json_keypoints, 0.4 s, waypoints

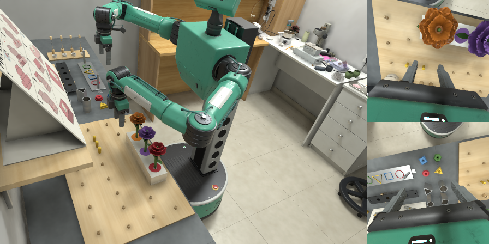R 496 -265 266, 0 0 -100, 2 100 0, 110. L 565 135 177, -1 0 -100, 1 100 0, 49. Base. Camera 880 1002 922, -47 -63 -62, -86 50 15
{"right": {"points": [496.2, -265.2, 386.2, 495.1, -329.9, 266.0, 497.4, -199.9, 266.4]}, "left": {"points": [566.0, 135.3, 297.4, 564.8, 169.6, 177.4, 564.5, 101.1, 177.3]}, "base": [0.0, 0.0, 0.000]}

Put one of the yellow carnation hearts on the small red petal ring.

{"right": {"points": [496.1, -265.2, 386.9, 495.1, -329.9, 266.7, 497.3, -199.9, 267.0]}, "left": {"points": [650.1, 129.1, 190.6, 650.0, 164.4, 70.9, 649.1, 95.9, 70.3]}, "base": [-0.1, 0.1, 0.000]}
